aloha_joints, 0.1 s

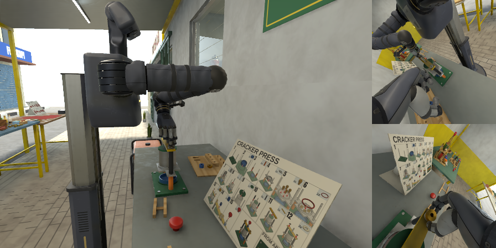R joints 92 -1 -106 127 -80 108 30, 256 -53 234, 0 0 -100, 18 -98 0, 27, tips 14 25 124, 24 68 126, 6 64 126, -10 40 66, -21 39 60. L joints 117 97 -110 124 128 -90 -77, 289 334 332, 0 0 -100, 30 95 0, 20, tips 16 -22 107, 17 -72 108, 6 -43 74, -10 -40 66, -21 -39 60. Torso joints 850. Base. Camera 162 -871 466, 20 97 -17, 98 -20 1
[2.050, 1.692, -1.923, 2.167, 2.228, -1.568, -1.342, 0.21, 0.016, -0.022, 0.107, 0.017, -0.072, 0.108, 0.006, -0.043, 0.074, -0.010, -0.040, 0.066, -0.021, -0.039, 0.060, 1.607, -0.024, -1.852, 2.224, -1.400, 1.889, 0.524, 0.28, 0.014, 0.025, 0.124, 0.024, 0.068, 0.126, 0.006, 0.064, 0.126, -0.010, 0.040, 0.066, -0.021, 0.039, 0.060, 0.850, 0.000, 0.000, 0.000]

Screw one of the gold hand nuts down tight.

[2.017, 1.687, -1.888, 2.166, 2.233, -1.566, -1.341, 0.21, 0.017, -0.022, 0.106, 0.016, -0.072, 0.108, 0.006, -0.043, 0.075, -0.010, -0.040, 0.066, -0.021, -0.039, 0.059, 1.607, 0.045, -1.836, 2.117, -1.232, 1.794, 0.772, 0.09, 0.016, 0.039, 0.121, 0.023, 0.058, 0.124, 0.006, 0.059, 0.124, -0.010, 0.040, 0.063, -0.020, 0.039, 0.057, 0.849, 0.000, 0.000, 0.000]
